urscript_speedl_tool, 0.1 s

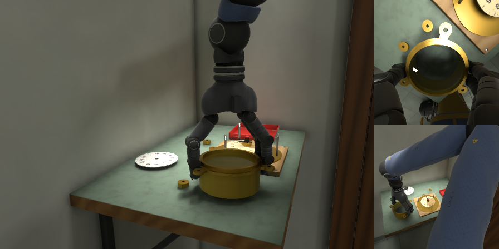R 80 224 545, 0 100 0, 98 0 19, 119, tips 0 -71 176, 15 70 178, -15 70 178. Base. Camera 279, -1 23 97, 100 3 0

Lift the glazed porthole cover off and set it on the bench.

speedl(in_tool([-0.012, 0.006, 0.036, 0.00, 0.00, 0.00]), a=5)
rq_move(80)
set_thumb([0.000, 0.000, 0.000])
set_index([0.000, 0.000, 0.000])
set_middle([0.000, 0.000, 0.000])
set_base([0.000, 0.000, 0.00])
